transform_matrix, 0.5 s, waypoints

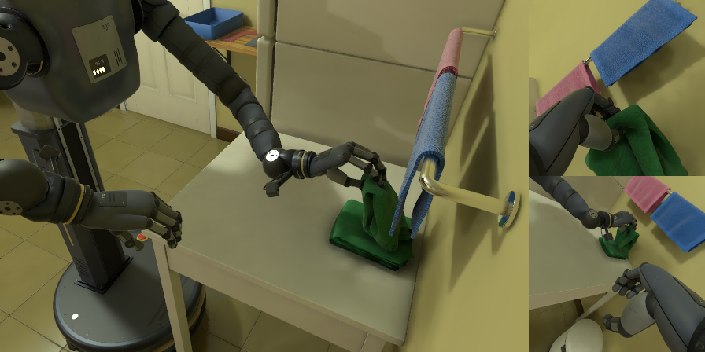R 411 -292 951, 20 17 -96, 74 61 26, 41, tips 15 19 124, 21 75 125, 4 75 125, -12 76 121, -27 77 109. L 748 -20 970, 94 -10 -32, -31 3 -95, 5, tips 15 -40 123, 22 -59 125, 3 -60 125, -12 -55 122, -27 -56 109. Base. Camera 717 -635 1422, -25 75 -61, 94 34 4
right matrix: -0.636 0.745 0.202 0.411 0.772 0.613 0.170 -0.292 0.003 0.264 -0.965 0.951; gripper: 0.041; thumb: 0.015 0.019 0.124; index: 0.021 0.075 0.125; middle: 0.004 0.075 0.125; ring: -0.012 0.076 0.121; little: -0.027 0.077 0.109
left matrix: -0.110 -0.313 0.943 0.748 -0.994 0.035 -0.105 -0.020 0.000 -0.949 -0.315 0.970; gripper: 0.005; thumb: 0.015 -0.040 0.123; index: 0.022 -0.059 0.125; middle: 0.003 -0.060 0.125; ring: -0.012 -0.055 0.122; little: -0.027 -0.056 0.109
base: 0.000 0.000 0.000

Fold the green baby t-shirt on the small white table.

right index: 0.021 0.074 0.125; ring: -0.012 0.076 0.122
left matrix: -0.114 -0.396 0.911 0.737 -0.993 0.042 -0.106 -0.025 0.003 -0.917 -0.398 1.008; gripper: 0.000; thumb: 0.017 -0.052 0.118; index: 0.021 -0.050 0.122; middle: 0.004 -0.055 0.123; ring: -0.012 -0.055 0.121
